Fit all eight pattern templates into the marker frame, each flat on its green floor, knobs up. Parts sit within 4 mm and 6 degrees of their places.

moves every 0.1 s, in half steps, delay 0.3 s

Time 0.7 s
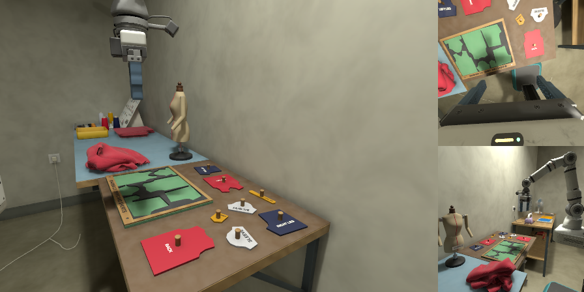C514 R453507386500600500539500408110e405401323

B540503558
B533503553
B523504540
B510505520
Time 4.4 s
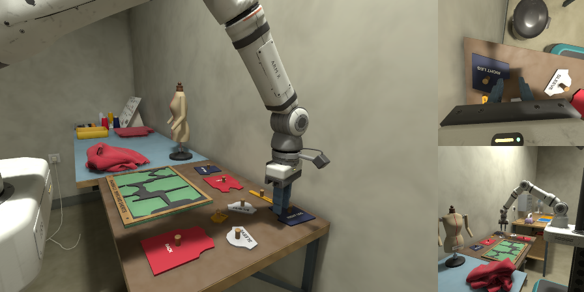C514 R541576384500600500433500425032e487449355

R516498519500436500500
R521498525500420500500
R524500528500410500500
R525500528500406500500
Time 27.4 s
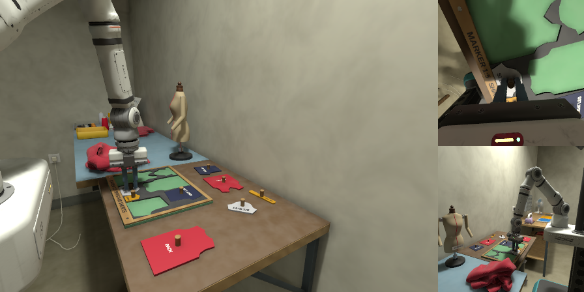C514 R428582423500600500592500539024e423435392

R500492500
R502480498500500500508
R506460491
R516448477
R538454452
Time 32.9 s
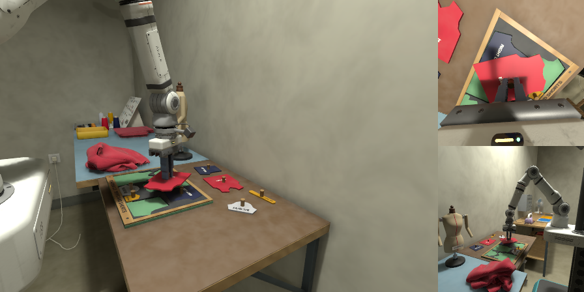C514 R458570422500600499446499416012e440430381

R487536541502548502500
R494528521502526500500
R498514509
R500504502500504500500
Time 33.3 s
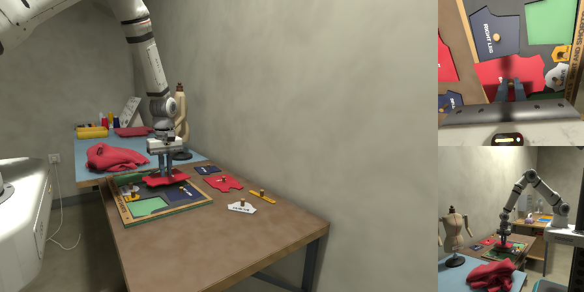C514 R454576435499600500411499455012e438438390

hold
hold
R500500498
hold
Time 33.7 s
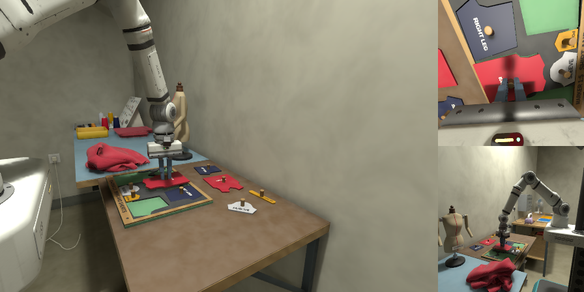C514 R454578437500600500408500460012e438440391

R500504500
R500508500
R500510500
R500508500
R500506500
R500506500
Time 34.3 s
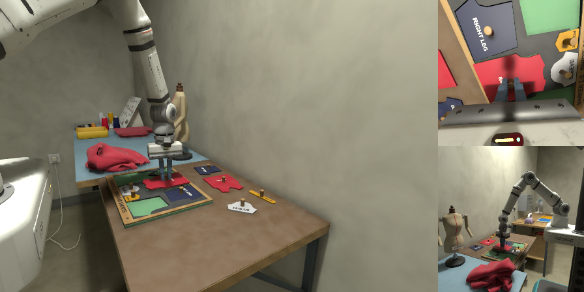C514 R454579436500600500408500460012e438441392

R498506500
R498506500
R500502500
hold
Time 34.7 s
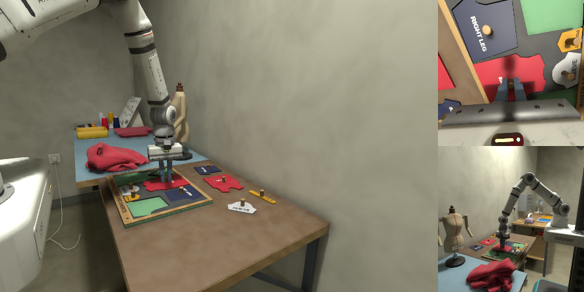C514 R454581436500600500409500460012e438442392

hold
R500500500500500500512
hold
hold
hold
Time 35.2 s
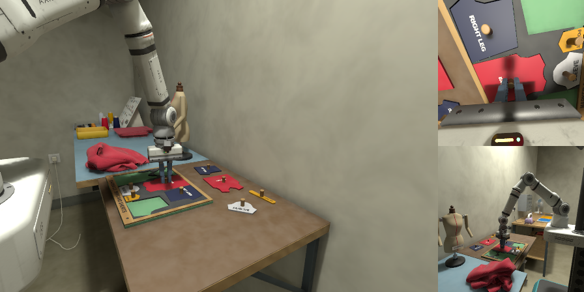C514 R454582437500600500408500460012e439442393

hold
hold
hold
hold
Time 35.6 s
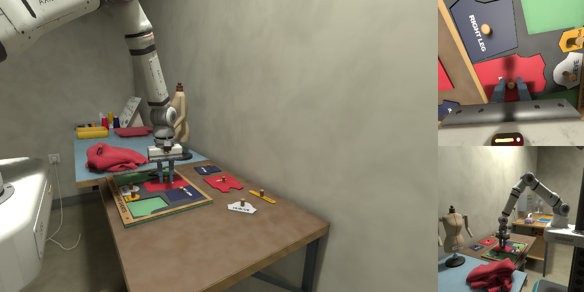C514 R454582437500600500409500460024e439442393

R500492500
R500480498500500500508
R506462497
R513448492
R535454481
R559468469
R589486453
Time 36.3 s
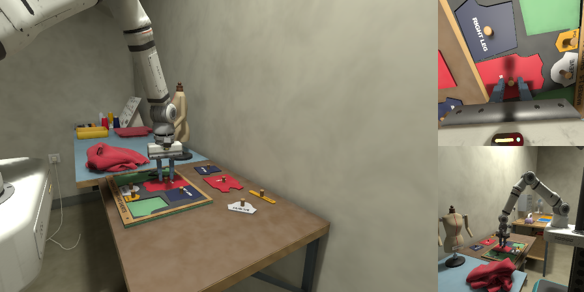C514 R454576436500600500409500460032e438437389

R609496443
R621500437
R624500434
R624500434
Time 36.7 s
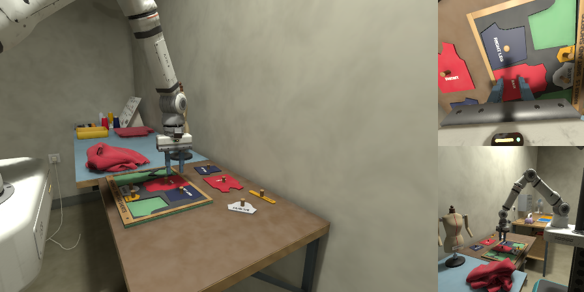C514 R469571429499600500408499460032e448434382

R624500434
R621506437
R609514441
R587524453
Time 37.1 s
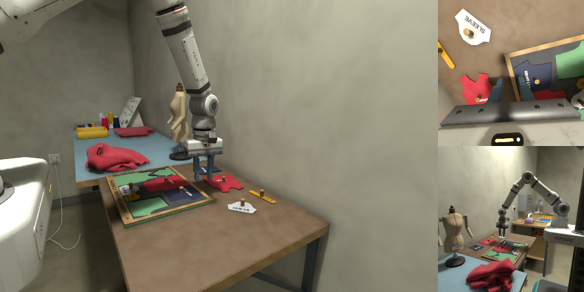C514 R494571415499600501409499460032e463436373

R561530466
R533524482
R515514493
R504506499500500498500
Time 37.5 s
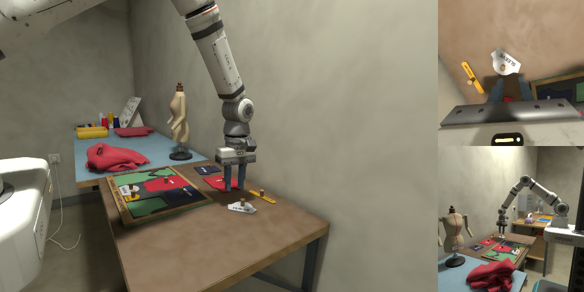C514 R515574404499600501409499460032e474442367

R500502500
hold
hold
R498506500
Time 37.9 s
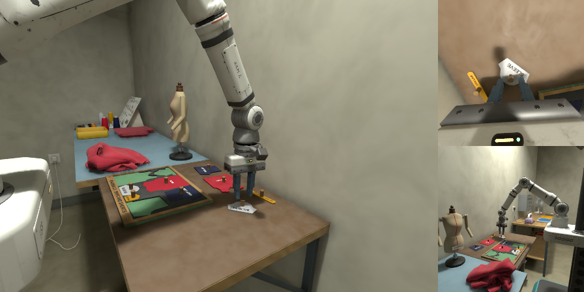C514 R518577403500600500409500460032e476444367

R498514500
R500520500
R500522500
R500522500
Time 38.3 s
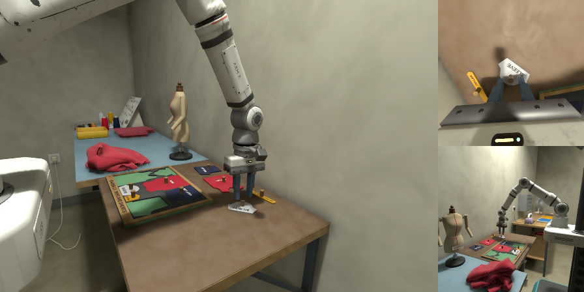C514 R518579403500600500409500460032e476445368

R500518500500500500468
R500510500
hold
hold
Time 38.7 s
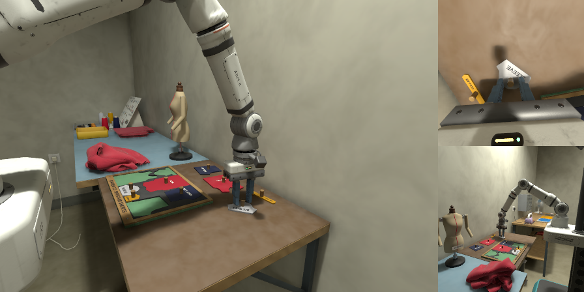C514 R518583403500600500409500460032e477448369

hold
R500500500
hold
hold
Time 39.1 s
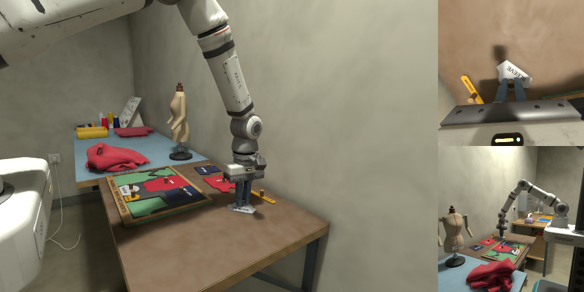C514 R518583403500600500409500460012e478448369

hold
R496492503500496500500
R489482508500490500500
R471458522500474500500
R452440537500456500500
R425440557500434500500
R407454570500418500500
R397474580500406500500
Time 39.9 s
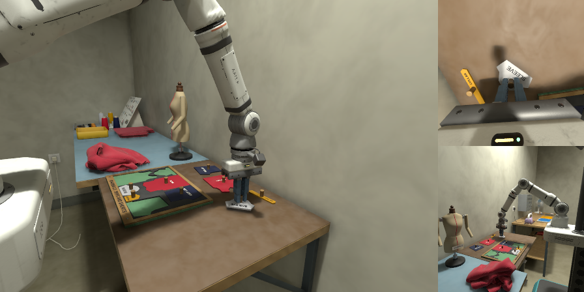C514 R514578406500600500415500448012e472442370

R396488584500402500500
R393498583500402500500
R393500583500402500500
R393500583500402500500
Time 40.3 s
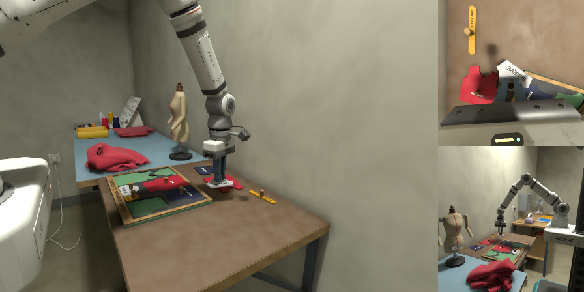C514 R495569421500600500460500408012e458437377

R393498583500402500500
R393500583500402500500
R393502583500402500500
R398510578500408502500
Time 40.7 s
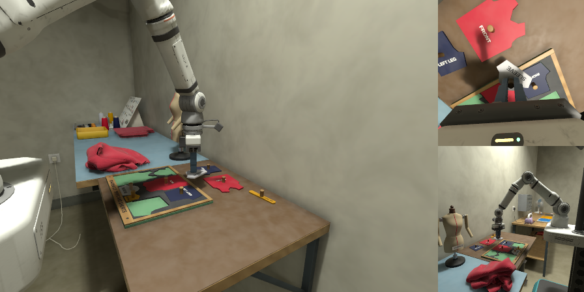C514 R473569438501600500529500404012e445439387

R410518572500416502500
R429532556500434500500
R450538540500454500500
R473532521500474500500
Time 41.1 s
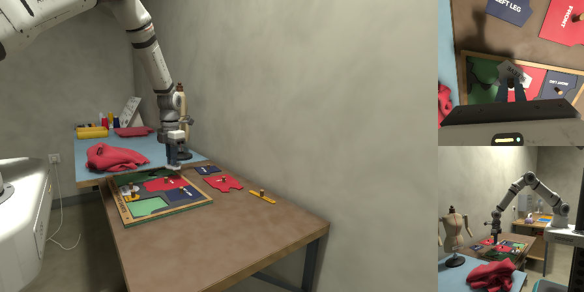C514 R451571455500600500583500445012e433444396

R489518508500488500500
hold
hold
R500500500
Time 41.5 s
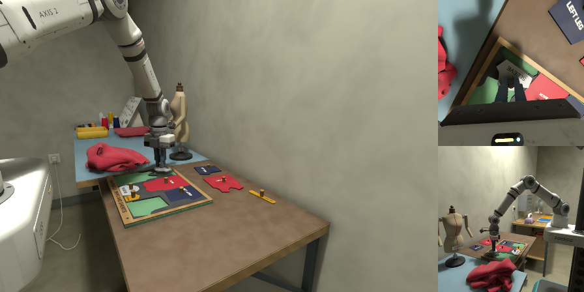C514 R442577462500600500596500472012e429451401

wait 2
R500504500
R500508500
R500510500
R500508500
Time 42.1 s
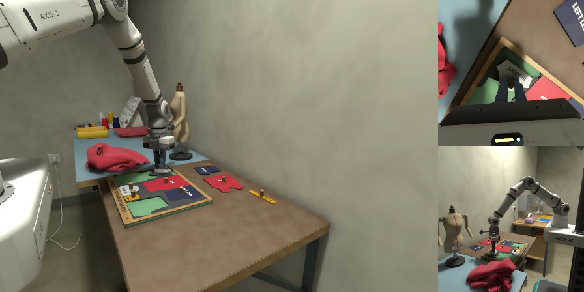C514 R442578462500600500596500472012e429451401

R500506500
R500506500
R500506500
R500506500
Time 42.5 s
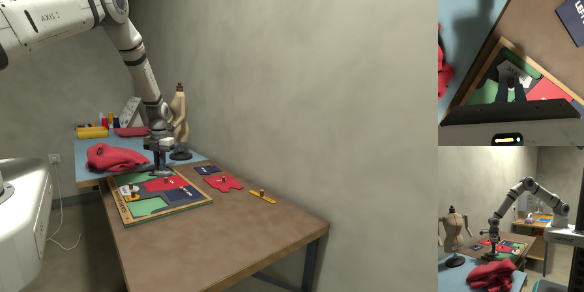C514 R442580462500600500596500472012e429452402

hold
hold
hold
R498500498500500500512
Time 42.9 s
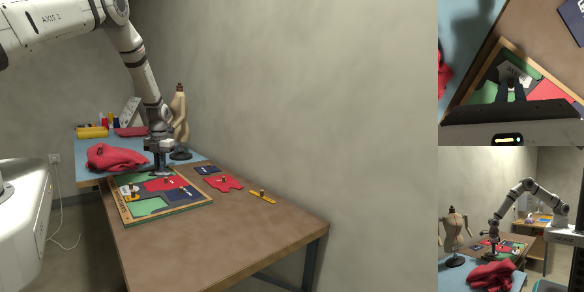C514 R442581462500600500596500472012e429453402

hold
R500500500
hold
hold
hold
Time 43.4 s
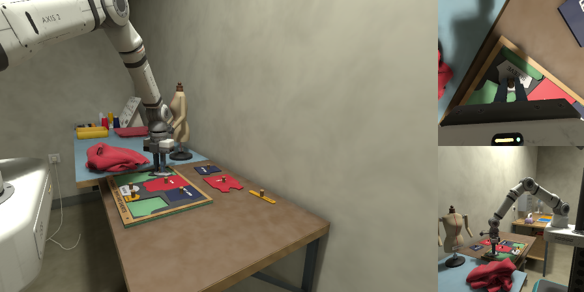C514 R442581462500600500596500472024e429453402

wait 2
R500490500
R500480500500502500508
R504464501
R511454504500504500500
R530462511500510500500
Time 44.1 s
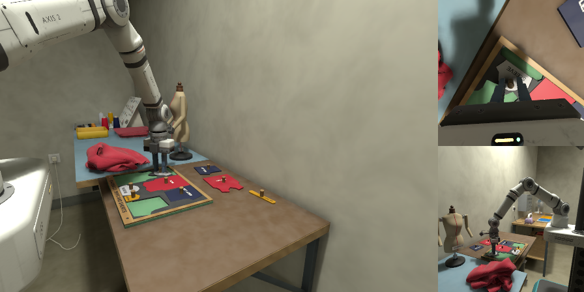C514 R442580462500600500596500472024e429452401

R552476519500516500500
R581492530500524500500
R601498540500532500500
R614500544500538500500
